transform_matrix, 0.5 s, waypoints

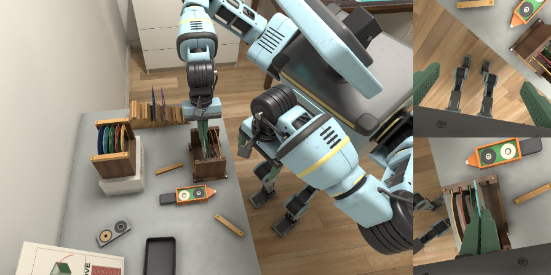R 466 -161 185, 13 26 -96, 89 -46 0, 1. L 429 31 259, 0 0 -100, 0 -100 0, 110. Base. Camera 760 246 860, -36 -47 -81, -81 59 1
right matrix: 0.444 0.886 0.133 0.466 0.847 -0.463 0.261 -0.161 0.292 -0.003 -0.956 0.185; gripper: 0.001
left matrix: 1.000 0.001 0.000 0.429 0.001 -1.000 0.000 0.031 0.000 0.000 -1.000 0.259; gripper: 0.110
base: 0.000 0.000 0.000

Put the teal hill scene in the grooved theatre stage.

right matrix: 0.441 0.887 0.137 0.466 0.844 -0.462 0.272 -0.162 0.305 -0.004 -0.952 0.132; gripper: 0.000
